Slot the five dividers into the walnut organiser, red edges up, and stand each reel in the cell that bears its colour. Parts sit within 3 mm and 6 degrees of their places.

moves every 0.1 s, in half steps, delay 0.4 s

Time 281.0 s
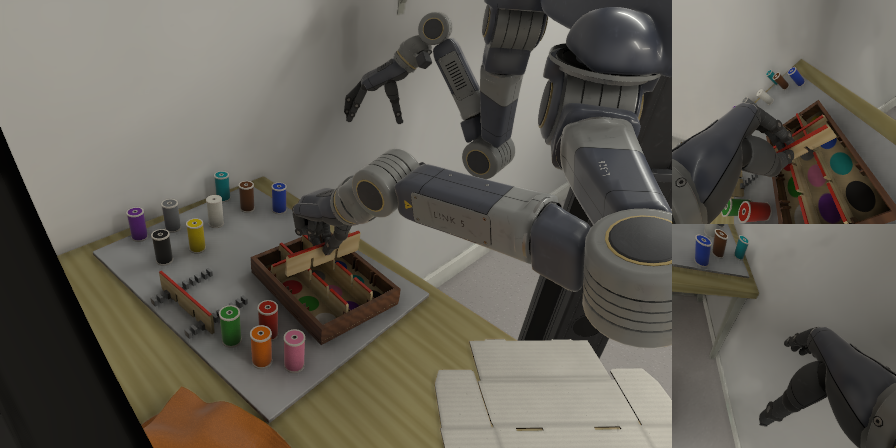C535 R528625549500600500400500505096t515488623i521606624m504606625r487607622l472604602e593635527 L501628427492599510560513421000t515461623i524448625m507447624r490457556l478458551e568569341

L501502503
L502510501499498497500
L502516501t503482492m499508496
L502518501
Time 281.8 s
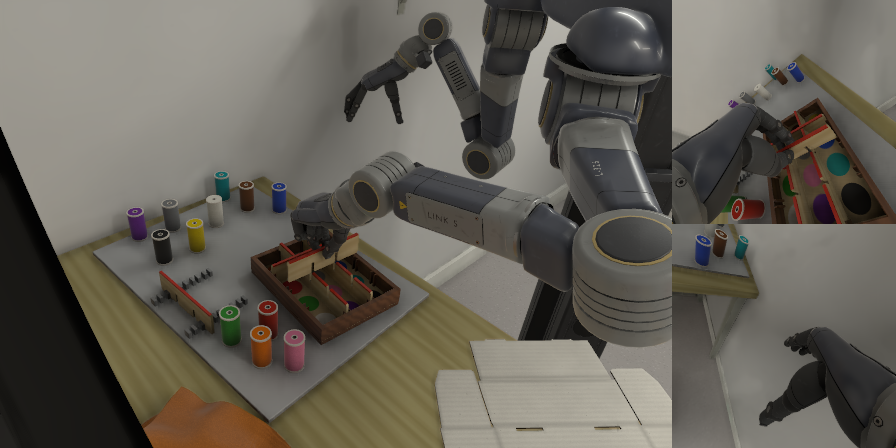C535 R528625549500600500400500505096t515488623i521606624m504606625r487607622l472604602e593635527 L501631428496599510564510423000t515461623i524448625m507447624r490457556l478458551e566570342

L504510500
L502508501
L502508501
hold
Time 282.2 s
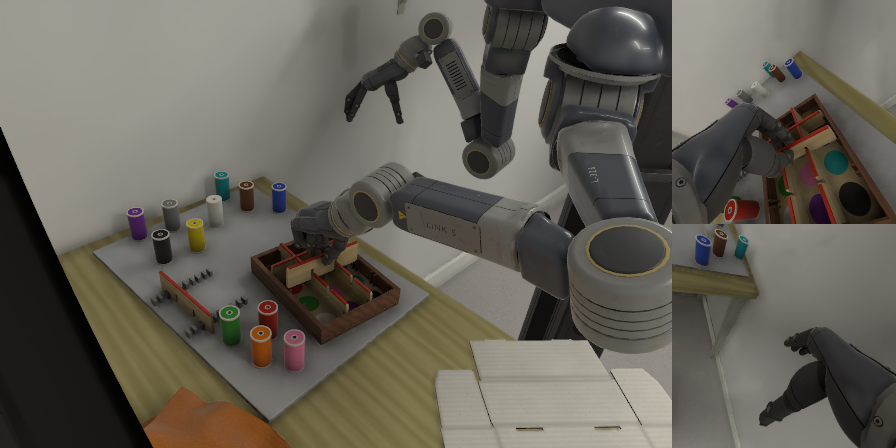C535 R528625549500600500400500505096t515488623i521606624m504606625r487607622l472604602e593635527 L501635428495599510563511423000t515461623i524448625m507446625r490457556l478458551e566572342

hold
hold
L499508497502498496500
L499514497503496493500e493500501
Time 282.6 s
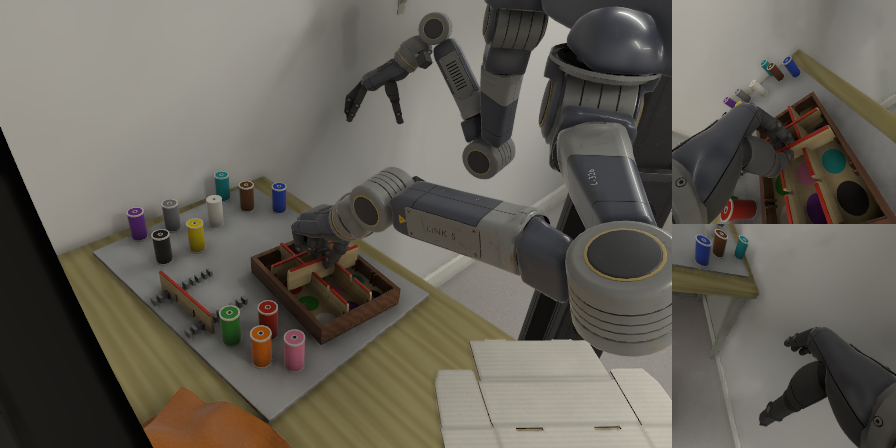C535 R528625549500600500400500505096t515488623i521606624m504606625r487607622l472604602e593635527 L501636428495599509563510423000t515461623i524448625m507447625r490457556l478458551e566573342

L499520497
L501520498
L502516501
L503512499t503483494i497511495m499509496
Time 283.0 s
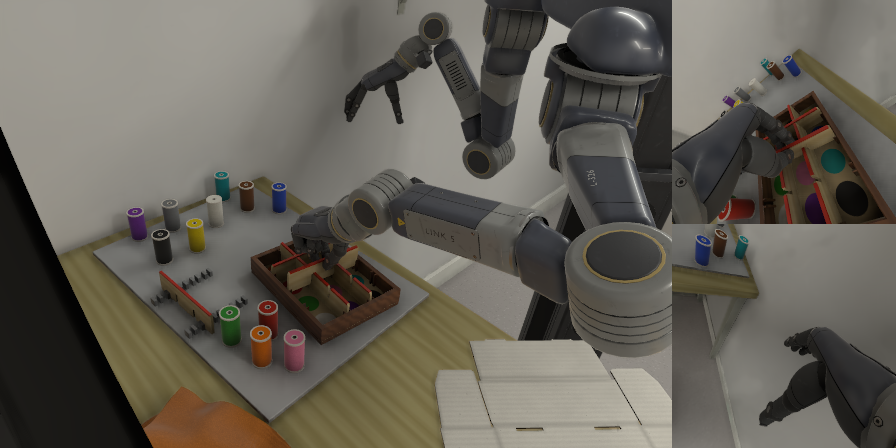C535 R528625549500600500400500505096t515488623i521606624m504606625r487607622l472604602e593635528 L501638427498599511565509425000t515460623i524448625m507446625r490457556l478458551e566573342

hold
hold
hold
Lt502491497i498505498m499504498
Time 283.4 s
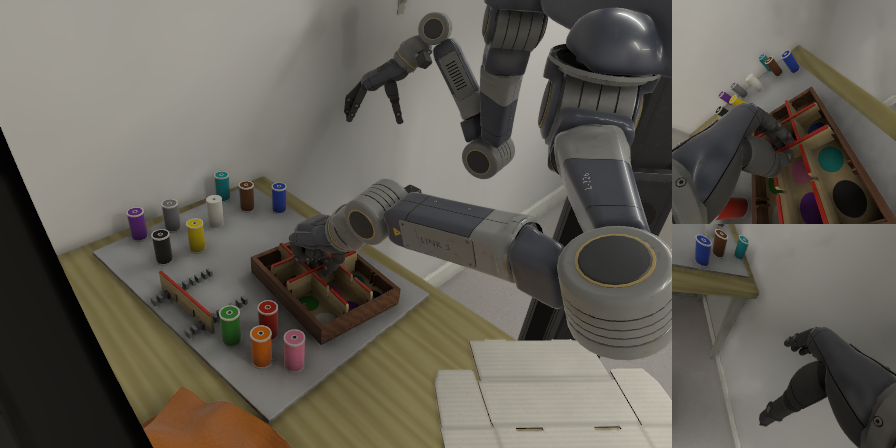C535 R528625549500600500400500505096t515488623i521606624m504606625r487607622l472604602e593635528 L501640427498599511565510425000t515461623i525448625m507446625r490457556l478458551e566575343

L503508499t500499500i500499500m500499500
L503506499t500501500i500498500m500498500
L502498501t500503500i500497500m500497500
L502480501500496500500t500503500i500497500m500497500
L502464501500492500500t500505500i500493500m500495500r500501502l500501501
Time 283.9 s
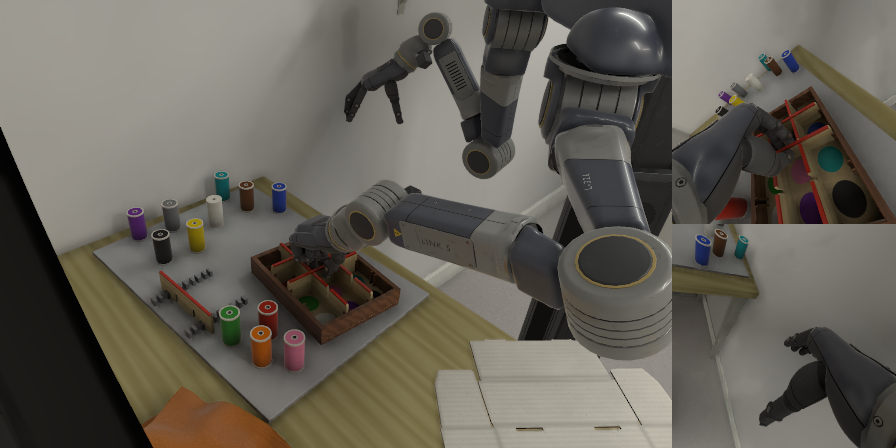C535 R528625549500600500400500505096t515488623i521606624m504606625r487607622l472604602e593635528 L501641427498599511565510425000t515461624i525447625m506446625r490457556l478458551e566575343

L502456501499480502500i499494500r500504504l501503503
L500452500499470502500t500502500m500497500r500501505l500501504
L494456499499464502500r500501503l501501503
L486464496498462504500r500500506l500499504
